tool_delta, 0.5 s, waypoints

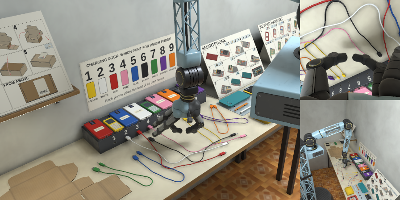R 85 761 1077, -9 99 11, -100 -9 0, 13, tips 0 -19 158, 30 125 157, 0 17 160, -30 124 157. Base. Camera 822, -4 48 88, 100 8 0

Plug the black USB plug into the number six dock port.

R477599514496505432501t500500500i500500500m500500500r500500500
